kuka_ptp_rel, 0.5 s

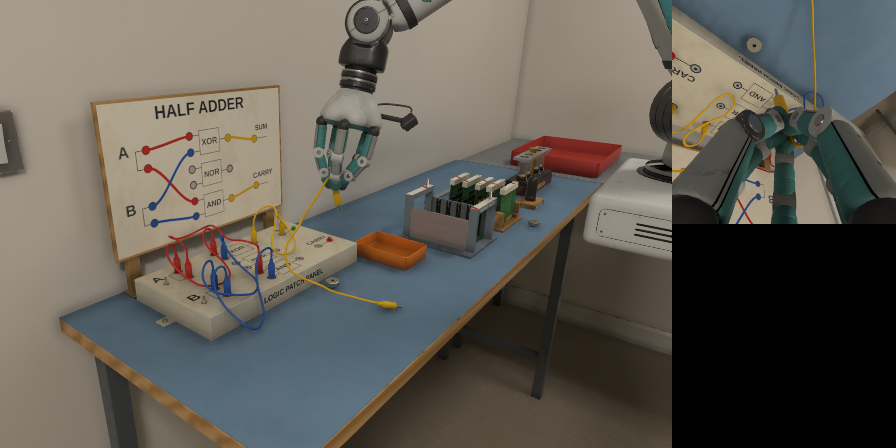R joints -33 24 98 14 49 -53, 525 362 212, 4 25 -97, 21 94 25, 7, tips 0 -8 149, 5 1 143, 7 11 149, -7 11 149, -6 1 144. Torso joints 714. Base. Camera 33 1022 440, 56 -75 -35, -80 -60 1

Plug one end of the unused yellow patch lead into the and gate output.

PTP_REL {A1 6.17, A2 9.84, A3 -5.25, A4 12.50, A5 -5.62, A6 -15.65}
GRIP(0.0)
